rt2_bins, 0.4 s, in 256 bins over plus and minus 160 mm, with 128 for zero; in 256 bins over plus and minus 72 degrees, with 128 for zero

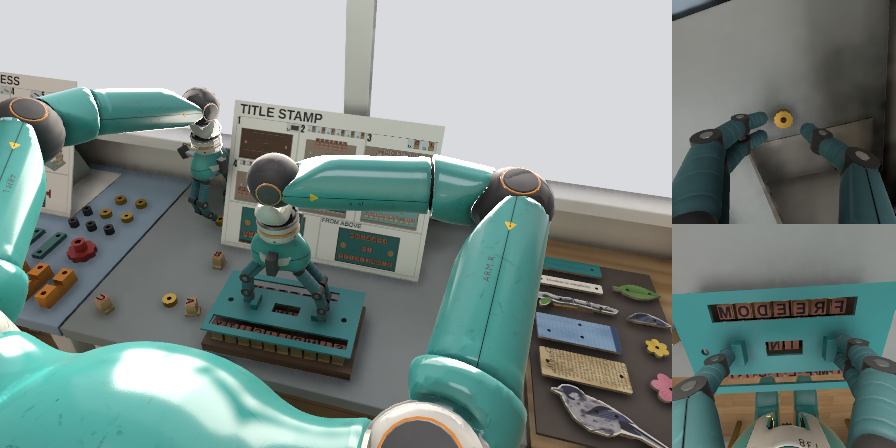R 393 4 884, 0 -1 -100, 3 -100 1, 110, tips 0 -63 147, 12 64 148, -12 64 148. L 646 252 846, 0 1 -100, 95 -32 0, 36, tips 0 27 145, 12 -26 147, -12 -26 147. Base. Camera -77 -196 1451, 76 19 -63, 25 -97 1

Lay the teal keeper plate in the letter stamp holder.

0 127 129 120 128 128 128 64 128 128 128 128 128 128 128 128 128 128 128 128 128 128 128 182 128 128 128 128 128 128 128 128 128 128 128 128
